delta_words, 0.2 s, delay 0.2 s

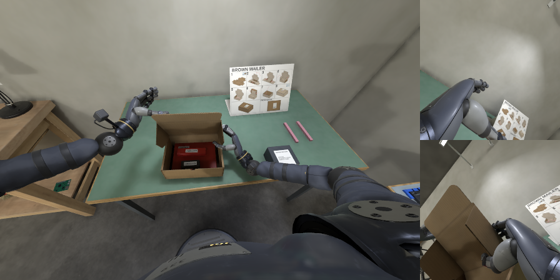R 29 506 418, -97 -1 23, 19 -62 76, 62, tips 15 24 123, 22 106 124, 4 96 125, -12 96 122, -28 96 107. L -186 320 442, 87 6 48, 47 19 -86, 96, tips 15 17 121, 21 -111 122, 4 -111 123, -12 -112 119, -28 -109 99. Base. Head -13 51. Camera 1478, 0 78 62, 100 0 0

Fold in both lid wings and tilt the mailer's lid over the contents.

R left 5 down 6 near 4 tipaway 2 cw 4 tipleft 2 close 5t500500501i499495502m500498500r500500500l500500500 L down 1 near 20 cw 1t499501499i500500500m500500500l500500500 B500500500
